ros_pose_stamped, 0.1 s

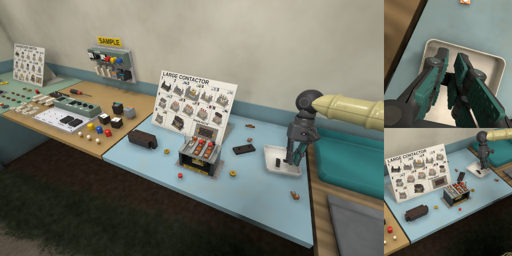R 705 -223 63, -31 -2 -95, -5 100 -1, 11. Base. Camera 133 25 579, 76 23 -60, 29 -96 0
pose: {position: {x: 0.7050, y: -0.2232, z: 0.0630}, orientation: {x: 0.022, y: -0.987, z: 0.009, w: 0.157}}
gripper: {position: 0.0110}
base: {forward: 0.0000, left: 0.0000, turn_left: 0.000}

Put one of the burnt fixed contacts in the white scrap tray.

pose: {position: {x: 0.7068, y: -0.2253, z: 0.0607}, orientation: {x: 0.019, y: -0.988, z: 0.002, w: 0.154}}
gripper: {position: 0.0074}
base: {forward: -0.0001, left: 0.0000, turn_left: 0.000}
